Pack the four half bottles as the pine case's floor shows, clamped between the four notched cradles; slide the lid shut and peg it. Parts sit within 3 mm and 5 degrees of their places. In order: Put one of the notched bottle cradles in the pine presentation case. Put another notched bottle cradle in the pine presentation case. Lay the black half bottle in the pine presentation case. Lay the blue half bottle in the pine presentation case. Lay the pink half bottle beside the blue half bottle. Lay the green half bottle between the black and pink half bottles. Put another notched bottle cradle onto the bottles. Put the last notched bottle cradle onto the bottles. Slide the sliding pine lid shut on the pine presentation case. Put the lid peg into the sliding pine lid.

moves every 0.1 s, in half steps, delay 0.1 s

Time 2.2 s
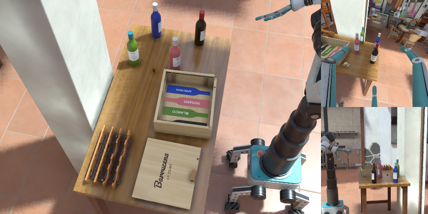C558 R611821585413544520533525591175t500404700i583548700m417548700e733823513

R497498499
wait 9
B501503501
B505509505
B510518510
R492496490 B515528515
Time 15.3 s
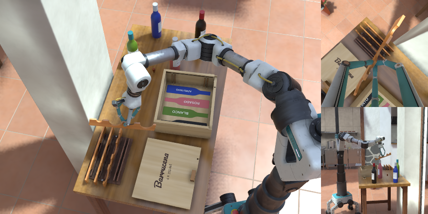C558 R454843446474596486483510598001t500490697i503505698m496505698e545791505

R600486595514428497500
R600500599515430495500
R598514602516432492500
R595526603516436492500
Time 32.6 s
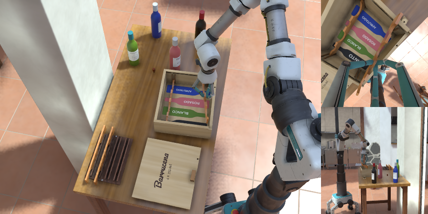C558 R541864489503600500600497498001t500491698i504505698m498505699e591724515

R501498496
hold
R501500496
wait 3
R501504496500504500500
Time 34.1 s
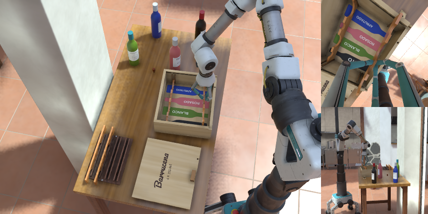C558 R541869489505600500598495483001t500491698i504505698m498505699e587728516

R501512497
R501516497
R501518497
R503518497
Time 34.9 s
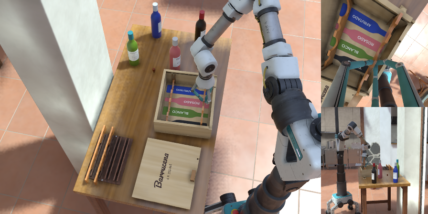C558 R541874489505600500598495479001t500491698i504505698m498505699e585732518

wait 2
R501502497
R501508497
R503518497
R503526497502502499500
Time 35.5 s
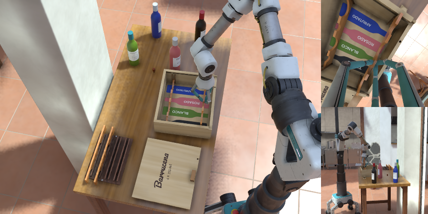C558 R540875489505600500598495479001t500491698i504505698m498505699e585734518

R503534497
R501540497
R501542497
R501542497
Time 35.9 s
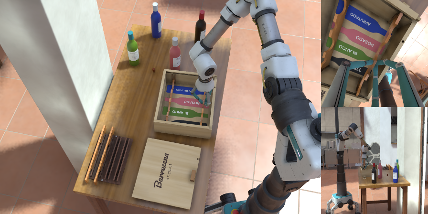C558 R541881489506600500598495479001t500491698i504505698m498505699e582739520

R501540497
R503538497501500502500
R503532497
R504526499
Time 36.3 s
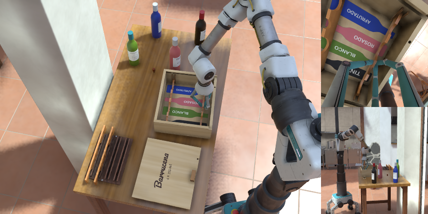C558 R541888489505600500598495479001t500491698i504505698m498505699e580745521

R501520497
R501514497
hold
hold
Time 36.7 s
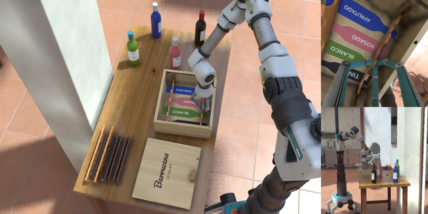C558 R541892489505600501598495479001t500491698i504505698m498505699e580748521

Rt500539480
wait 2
Rt500521492i475484487m525483486
Rt500499500i500500501m500500501
Ri501500500m499500500
Rt500499500i501500500m499500500
Rt500499500i501500499m499500499
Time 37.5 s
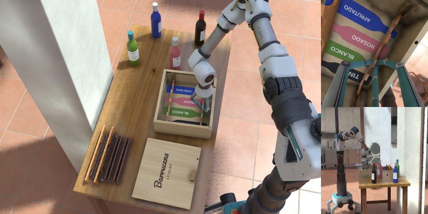C558 R541892489505600501598495479006t500488698i507506699m496507700e580748521

Rt500498499i501501499m499500499
Rt500497499i502501499m497501499
Ri502501500
Rt500500501
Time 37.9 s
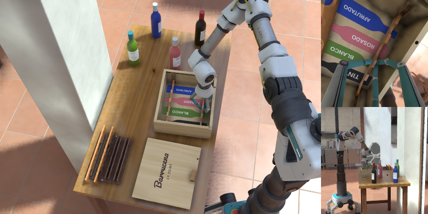C558 R541892489505600501598495479011t500485697i509507698m494508699e580748521

Rt500503500
R503490497m501500500
R503476497
R503456497t500501500
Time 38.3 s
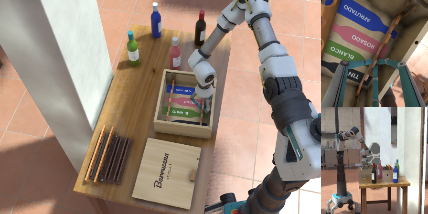C558 R541891489505600501598495479010t500488697i509508698m494508699e580747521

R501438497
R501426497
R503418497t500498501i503500501m494501501
R503412497t500497502i504500501m493501501
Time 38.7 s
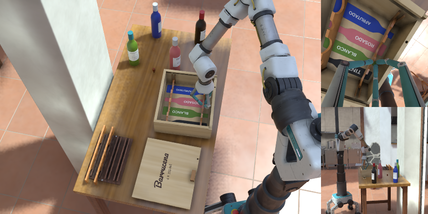C558 R540880489505600501598496479011t500488698i510508698m493508699e583737519

R503406497t500496502m493500501
R503408497i502501500
R503418497
R501438496i501500500
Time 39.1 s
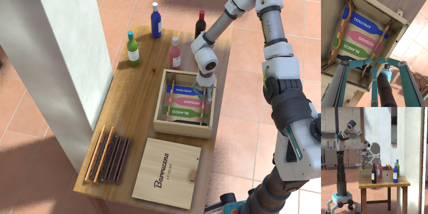C558 R541866489505600501598496479019t500484700i513508699m486508700e588725515

R501462497
hold
hold
hold
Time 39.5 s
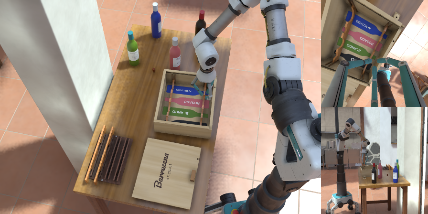C558 R541861489505600501598495479019t500484700i514508699m486508700e591721514

hold
B499498500
B495494500
B490488500
B485481500
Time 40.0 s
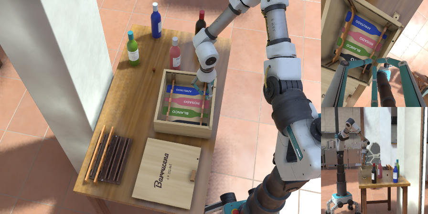C558 R542861490505600501598495479019t500484700i514508699m486508700e592722516

B480475501
B475469501
B470464501
B467460500
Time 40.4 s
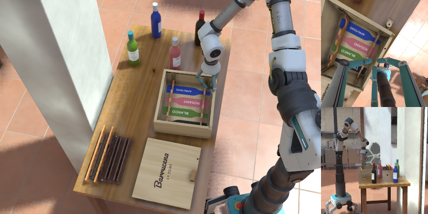C558 R549861504505600501598495479019t500484700i514508699m486508700e600722532

B464457500
B461453501
B458450501
B457449501
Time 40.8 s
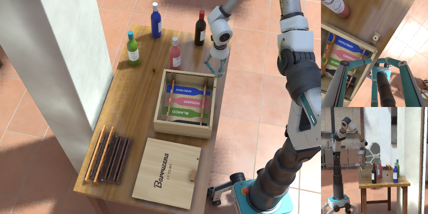C558 R561861527505600501598495479019t500484700i514508699m486508700e613722555

B456448501
B456446501
B456446500
B457448500
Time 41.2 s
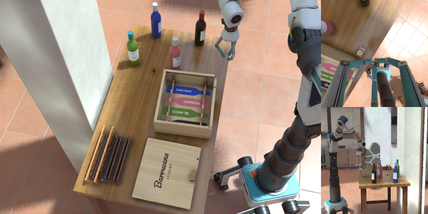C558 R576861553505600501598495479019t500484700i514508699m486508700e628722581

B459450501
B461453501
B464456501
B467460500
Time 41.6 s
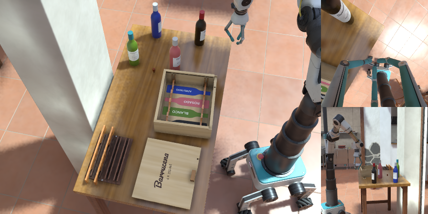C558 R589862578505600500598495479019t500484700i514508699m486508700e640721605

B471465500
B475470501
B479475501
B484481500
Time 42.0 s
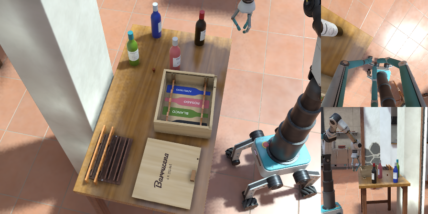C558 R598861595505600500598495480019t500484700i514508699m486508700e649721621

B490488500
B495494500
hold
hold
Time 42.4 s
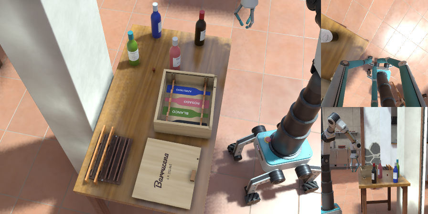C558 R601861600505600500598495480019t500484700i514508699m486508700e651721625

hold
hold
hold
R494504500495506510500
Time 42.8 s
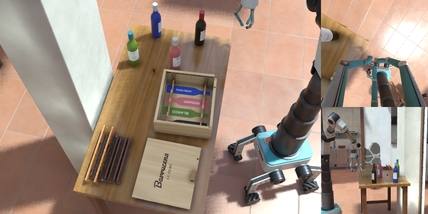C558 R601861599505600501598495480019t500484700i514508699m486508700e651721625

R486508496490512520500t500497500i503502501m497501500
R476512491484520535500t500491500i508504501m493504500
R468516486480528545500t500487500i512507500m488507500
R463518483475536551500t500484500i514508500m486508500
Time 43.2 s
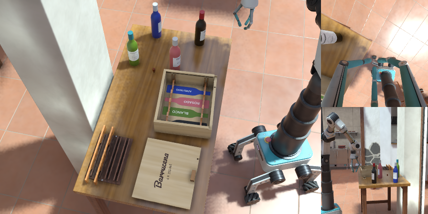C558 R598863599493600495596506473030t500478700i519511700m482510700e656721625

R457518481471540552500t500483500i515509500m485509500
R457516479470542548500t500483500i515509500m485509500
R458514476469544546500t500483500i515509500m485509500
R460514476470546542500t500483500i515509500m484509500
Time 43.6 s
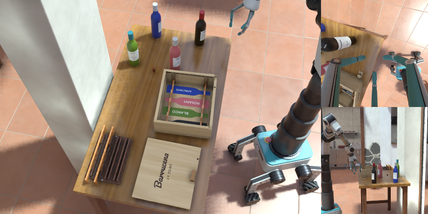C558 R589866595464592484583524450074t500456700i537522700m463522700e664727628

R461512473471546539500t500488500i511507500e529572524
R459512474469548540500e508570525
R458510476469552540500e493574523
R457510474467554541500i501500500
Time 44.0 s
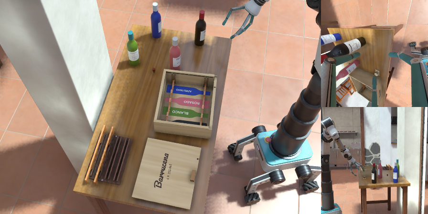C558 R581867592440578482561530426104t500441700i550529700m450529700e666737631

R458510476467554539500
R457512479467554539500
R456514481467554539500
R456516483469556540500
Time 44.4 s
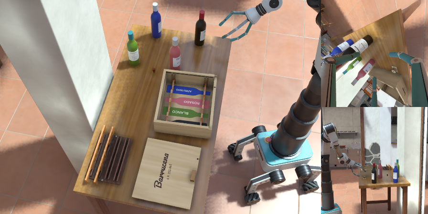C558 R572868589421560490529523407104t500441700i551529700m450529700e659752635

R456518488471556539500
R456522494476556540500
R456526500480556541500
R456532509486554541500
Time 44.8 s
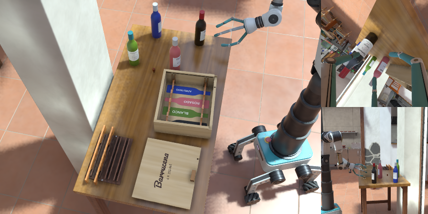C558 R564870589409541508495510401104t500441700i551529700m450529700e641772634

R457536517493552541500
R465536521499544534500
R473532520503534527500e445592457
R484518514504522518500
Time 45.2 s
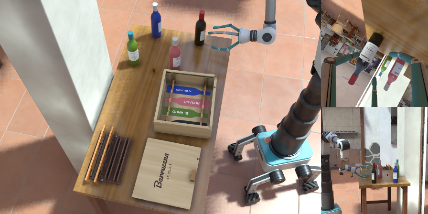C558 R557875593408523531468501405104t500441700i551529700m450529700e625792626

hold
hold
hold
hold
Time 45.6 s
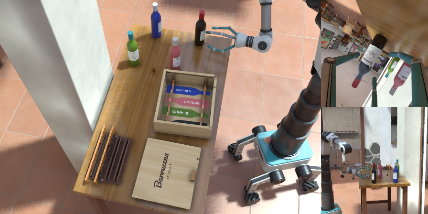C558 R555877595409517538461500408104t500441700i551529700m450529700e623796624

hold
hold
R504498499
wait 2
R495498504
R486500509
R475502515498500501500
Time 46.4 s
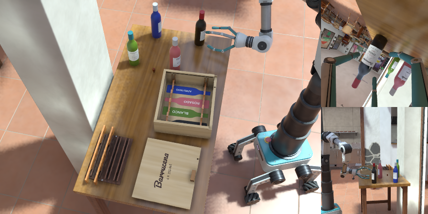C558 R555877596409517538461500408104t500441700i551529700m450529700e624795625

R466504518
R460504520
R456504519
R457504517
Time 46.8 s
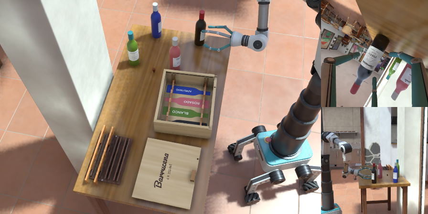C558 R548878599409517538461500408104t500441700i551529700m450529700e623794625

R463504515
R472502512
R481502506
hold
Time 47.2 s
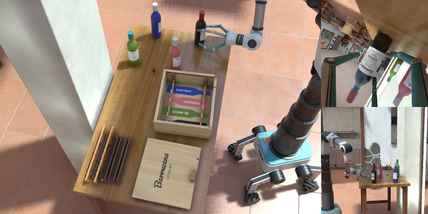C558 R543879602409517538461499408104t500441700i551529700m450529700e622794625

R496498501
hold
Rt500502500i498499500m502499500
Rt500504500i496498500m504498500
Rt500504500
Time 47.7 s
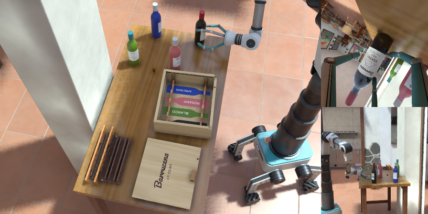C558 R542880602409517538461499408102t500442700i550529700m450529700e622794624

Rt500505500i496498500m504498500
Rt500505500i496498500m504498500
Rt500505500i496498500m504498500
Rt500505500i496497500m504498500
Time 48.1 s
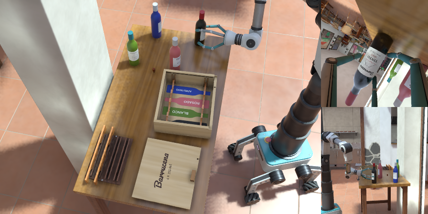C558 R542880602409517538461499408090t500449700i545526700m455526700e622794624

Rt500505500i496497500m504497500
Rt500505500i496497500m504497500
Rt500505500i496498500m504497500
Rt500505500i496498500m504498500
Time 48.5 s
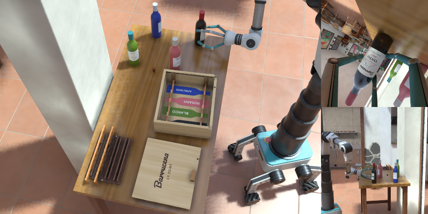C558 R542880602409517538461499408079t500455700i540523700m460523700e622794625

Rt500500499i499500500m501500500
Rt500512498i485491497m515491497
Rt500526494i470481492m530481492
Rt500536491i460474486m540474486
Rt500537491i471475490m530475489
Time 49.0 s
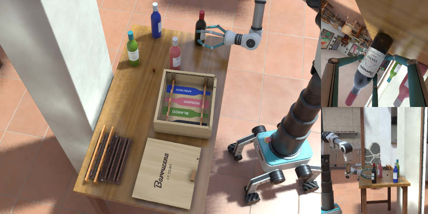C558 R542880602409517538461499408060t500457699i525521697m474521698e622794625

Rt500538490i484475493m518474492
Rt500535491i491473494m511472493
R503496497500500500500i492472494
Ri492472494m510471493
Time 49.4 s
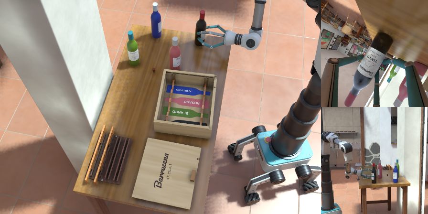C558 R542880602409518538461499408053t500456699i518520696m481520697e622794625

Ri494472495m509472494
Ri495473495m507472494
Ri496473495m506472494
R503488497i497473495m505472493
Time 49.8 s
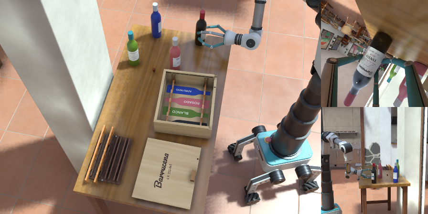C558 R542880602409518538461499408053t500454698i519517696m480518697e622794625

R502470495i498473496m503471494
R499448484494504500500i499472495m502471494
R491426463485508501500i498473495m499472495
R482416430473516501500
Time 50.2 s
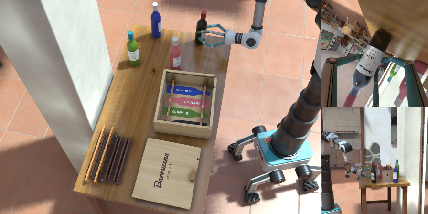C558 R542876601410519539460498408053t500452698i522515697m482516696e624791626

R473416397462522500500e471496489
R465418374454526497500e451510475
R461420361455526492500e438518466
R460422357458522487500i496475495m497473496e428520457
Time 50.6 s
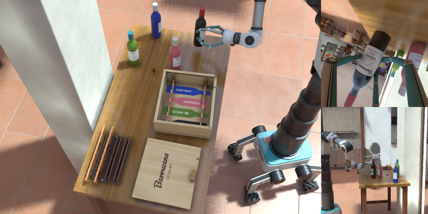C558 R537864586415529544449479416053t500452698i523514697m482516696e617792623

R461424357462518481500
R461426357468512475500
R461428357473504469500
R463432354477496464500e415494436
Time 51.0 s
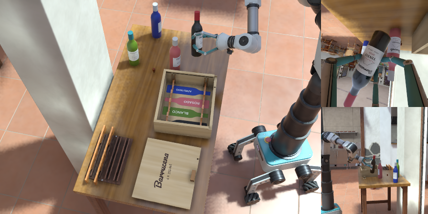C558 R531854563424548545438469428053t500451698i522514697m482515697e603796613

R465436354479488458500e416482434
R466446351483480455500e418474435
R468456352483472451500e425468437
R472468351481464450500
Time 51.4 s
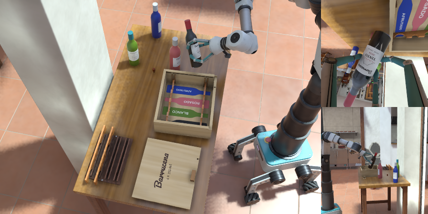C558 R525847539436569533436475427053t500451698i522514697m482515697e589793601

R476478350478456448500
R478492351476452449500
R481504352472448450500
R484516355467448452500
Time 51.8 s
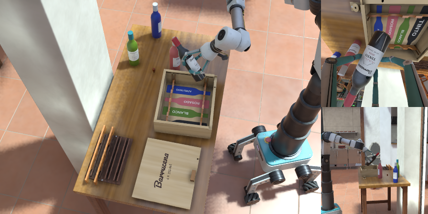C558 R521846514454588511448483416053t500451698i522514697m481515697e580790591

R487526358463448454500e470502451
R489534364462450456500e474512448
R492538372461454460500e474516443
R493542382462460464500
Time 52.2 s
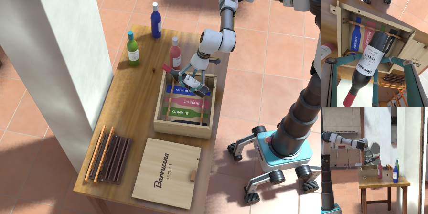C558 R520852489480596483469477408053t500451698i521514697m481515697e575791582

R495542392464464468500
R498538408468470473500
R499532424471476478500
R503522446480484484500
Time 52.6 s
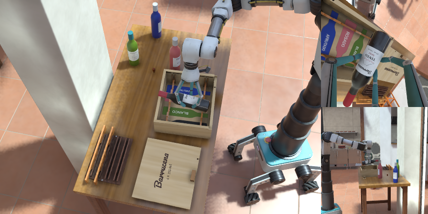C558 R521860471503593462482463409053t500450698i521514697m480514697e572796571

R502508470489490491500
hold
hold
R504494499
